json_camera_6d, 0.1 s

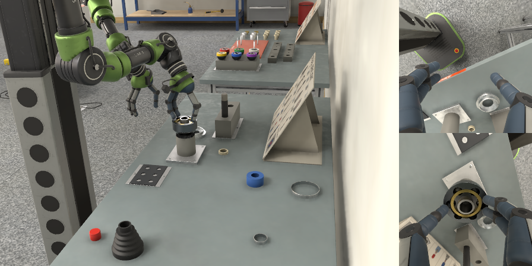R -51 -58 1488, 5 91 41, -80 -21 57, 58, tips 0 -38 146, 12 38 146, -12 37 146. L -209 -96 1705, 4 91 41, 72 -31 62, 87, tips 0 53 145, 12 -51 147, -12 -51 147. Base. Camera 706, -5 -91 -41
{"right": {"position": [-0.051, -0.058, 1.488], "rotation": [-0.604, 0.351, -0.715, -0.795, -0.209, 0.569], "gripper": 0.058, "thumb": [0.000, -0.038, 0.146], "index": [0.012, 0.038, 0.146], "middle": [-0.012, 0.037, 0.146]}, "left": {"position": [-0.209, -0.096, 1.705], "rotation": [-0.694, -0.266, 0.669, 0.718, -0.314, 0.621], "gripper": 0.087, "thumb": [0.000, 0.053, 0.145], "index": [0.012, -0.051, 0.147], "middle": [-0.012, -0.051, 0.147]}, "base": [0.000, 0.000, 0.000]}

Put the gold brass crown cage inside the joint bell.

{"right": {"position": [-0.051, -0.060, 1.487], "rotation": [-0.604, 0.351, -0.715, -0.795, -0.208, 0.570], "gripper": 0.061, "thumb": [0.000, -0.039, 0.146], "index": [0.012, 0.039, 0.147], "middle": [-0.012, 0.039, 0.146]}, "left": {"position": [-0.209, -0.096, 1.705], "rotation": [-0.694, -0.267, 0.668, 0.718, -0.315, 0.621], "gripper": 0.087, "thumb": [0.000, 0.053, 0.145], "index": [0.012, -0.052, 0.147], "middle": [-0.012, -0.052, 0.147]}, "base": [0.000, 0.000, 0.000]}
